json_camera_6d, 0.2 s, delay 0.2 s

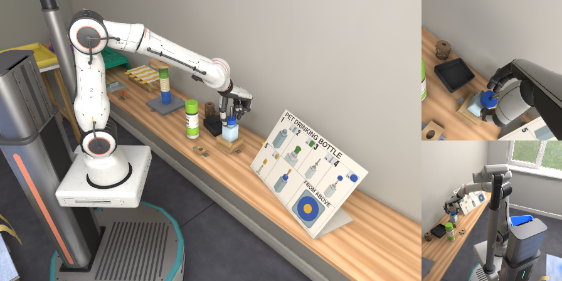R 87 -96 1261, 0 80 60, 65 -45 61, 56, tips 21 28 176, 33 105 178, 8 106 178, -14 57 94, -30 55 84. Base. Camera 838, 0 -80 -60
{"arm": {"position": [0.087, -0.096, 1.261], "rotation": [-0.761, -0.389, 0.519, 0.649, -0.454, 0.611], "gripper": 0.056, "thumb": [0.021, 0.028, 0.176], "index": [0.033, 0.105, 0.178], "middle": [0.008, 0.106, 0.178], "ring": [-0.014, 0.057, 0.094], "little": [-0.030, 0.055, 0.084]}, "base": [0.000, 0.000, 0.000]}

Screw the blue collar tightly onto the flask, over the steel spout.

{"arm": {"position": [0.088, -0.096, 1.261], "rotation": [-0.992, -0.078, 0.100, 0.127, -0.601, 0.789], "gripper": 0.056, "thumb": [0.021, 0.027, 0.176], "index": [0.033, 0.106, 0.178], "middle": [0.008, 0.106, 0.178], "ring": [-0.014, 0.057, 0.093], "little": [-0.030, 0.055, 0.084]}, "base": [0.000, 0.000, 0.000]}
